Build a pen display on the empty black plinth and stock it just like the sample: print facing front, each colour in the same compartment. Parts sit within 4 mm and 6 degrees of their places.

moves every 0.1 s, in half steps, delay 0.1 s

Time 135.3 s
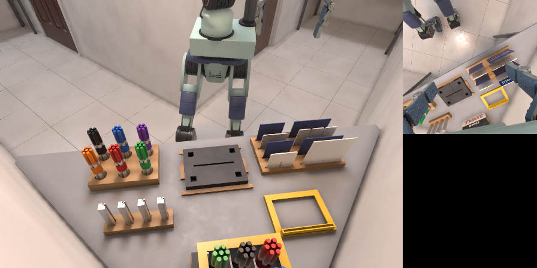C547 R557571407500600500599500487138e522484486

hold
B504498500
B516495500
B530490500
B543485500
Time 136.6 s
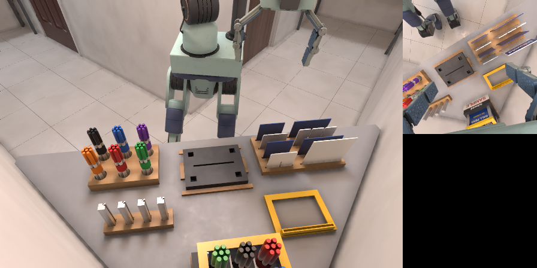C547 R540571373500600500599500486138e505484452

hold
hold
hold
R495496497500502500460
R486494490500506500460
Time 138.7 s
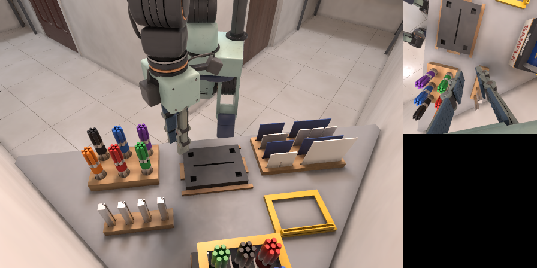C547 R485599335501600500556500417028e499499416

R424542446498534500500
R424544448498532500500
R424542448498532500500
R429542449498532500500
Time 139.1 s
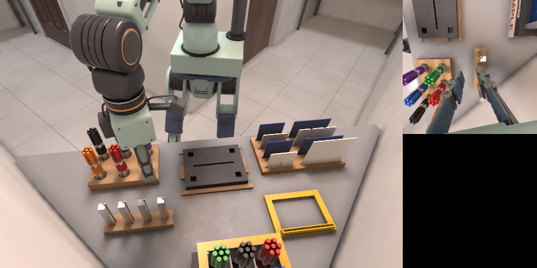C547 R468608324500600500533500406028e493510403

R440542457498526500500
R454540469498520502500
R474532480498512502500
R490524491
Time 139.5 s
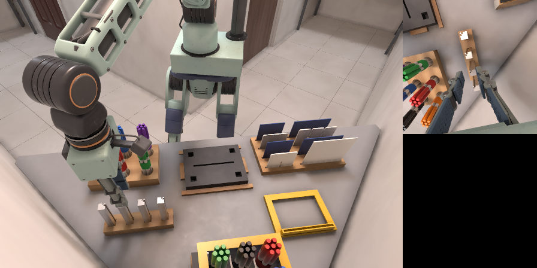C547 R454617315500600500514500401028e486524393

R498512498
R500504500498500500500
hold
hold
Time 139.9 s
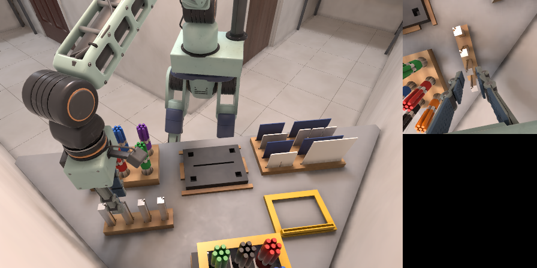C547 R453620313500600500512500401028e485526391

hold
hold
R500510502
R500520502
R500532502
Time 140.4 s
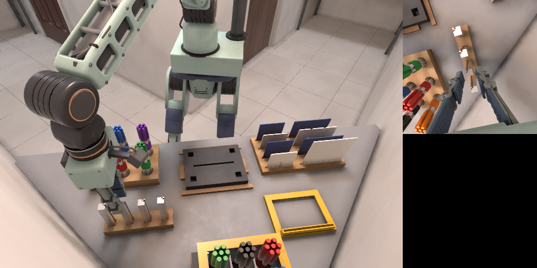C547 R453622314500600499512499401028e485526392

R500538500
R500532500
R500518500
hold
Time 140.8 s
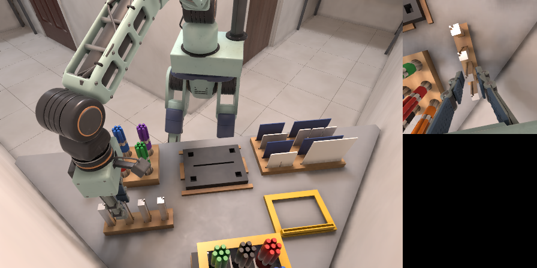C547 R453629314500600500512500401028e485528390

R500502500
hold
R500500500500500500472
R500500500
hold
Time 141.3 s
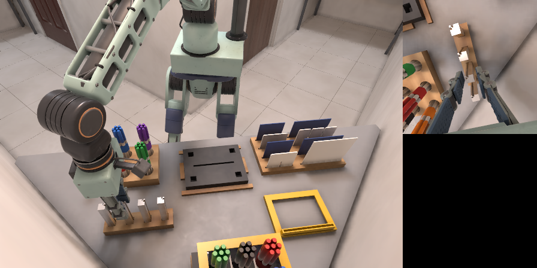C547 R453629314500600499512500401027e485528390

hold
hold
hold
R500494500
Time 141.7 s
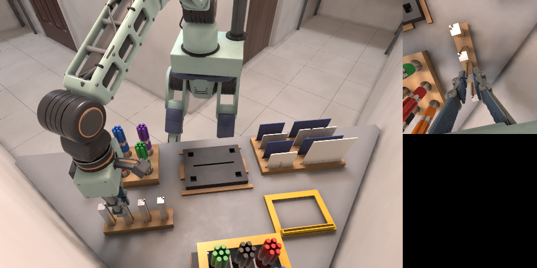C547 R453629314500600500512500401015e485528390

R500484500
R500470500
R500458500
R502440500
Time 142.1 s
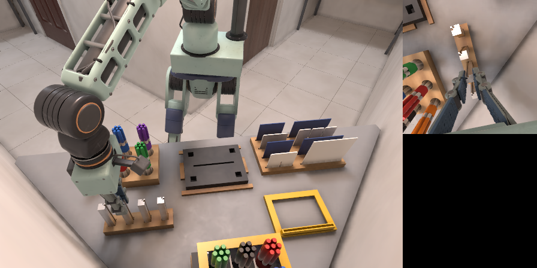C547 R453626314500600499512499401015e485527391

R505422503500496500500
R513412508500490500500
R527406514500484500500
R541416518502476500500
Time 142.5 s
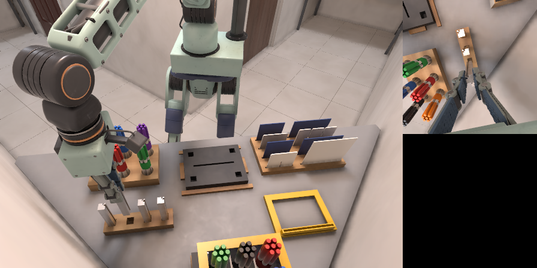C547 R454610314500600499515499401015e486521395

R551438524502470500500
R555462525502466500500
R557476527500466500500
R557490527500466500500
